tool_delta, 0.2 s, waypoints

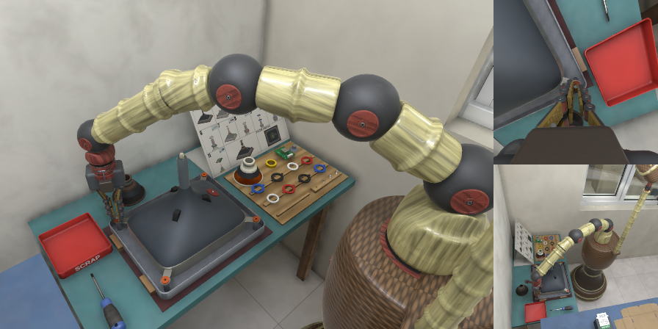R -350 766 686, -1 100 0, -95 -1 -31, 8. Base. Camera 834, 3 63 77, 100 -5 0

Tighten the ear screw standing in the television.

R501496500501500561492 B501500500
